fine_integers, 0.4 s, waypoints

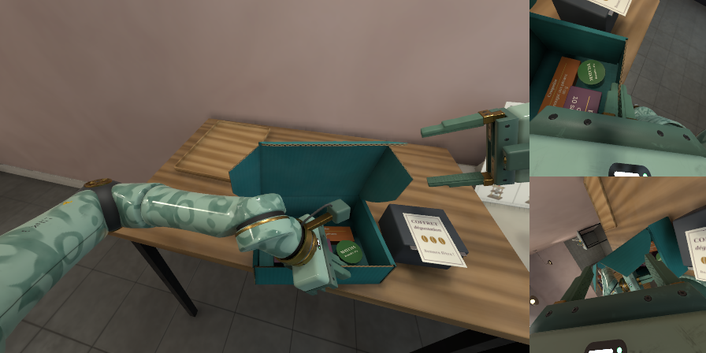R 566 -196 229, 11 87 -48, -16 -46 -87, 92. L 405 -76 64, 17 -69 -71, -97 -24 0, 3. Base. Head 14 42. Camera 202 20 456, 72 18 -67, 24 -97 0
56589,-19636,22911,-20549,2343,-171,9194,40542,-7579,6386,19940,-15622,8263,261,0,0,0,2448,7346

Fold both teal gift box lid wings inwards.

56616,-19657,22886,-20529,2337,-181,9194,41146,-7130,6434,19734,-15814,8171,42,-4,-1,-4,2460,7359
